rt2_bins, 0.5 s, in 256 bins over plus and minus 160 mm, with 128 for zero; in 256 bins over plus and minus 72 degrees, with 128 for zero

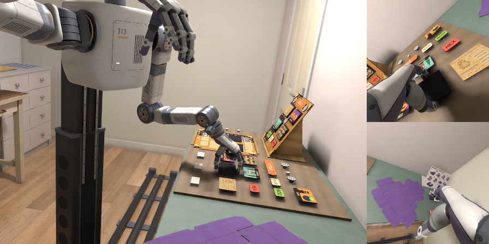R 478 -261 478, 0 0 -100, 100 0 0, 96, tips 15 -12 123, 21 106 124, 4 106 125, -13 107 122, -28 104 102. L 413 289 31, 0 0 -100, -89 -45 0, 71, tips 15 -4 124, 24 -90 126, 6 -90 125, -10 -40 66, -22 -39 59. Base. Camera 884 -794 517, -52 81 -26, 82 56 10

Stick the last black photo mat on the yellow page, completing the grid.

0 128 128 128 128 128 128 0 128 128 128 128 128 128 128 128 128 128 128 128 128 128 128 125 126 128 128 128 128 70 128 128 128 128 128 128 128 129 128 128 128 128 128 128 128 128 128 128
